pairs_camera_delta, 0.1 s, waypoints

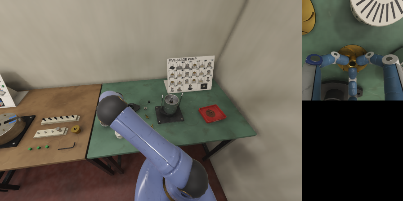R -200 154 864, 0 66 75, -93 -28 24, 17, tips 0 -17 131, 14 9 131, -14 8 131. Base. Head -9 49. Camera 1616, 0 -66 -75

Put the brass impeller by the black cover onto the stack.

position x=+0 y=-20 z=-23 grip=-14 thumb thumb_x=+0 thumb_y=+13 thumb_z=-9 index index_x=-16 index_y=-11 index_z=-14 middle middle_x=+16 middle_y=-9 middle_z=-14 | base forward=+0 left=+0 turn_left=+0.0 | head pan=+0.5 tilt=+0.5
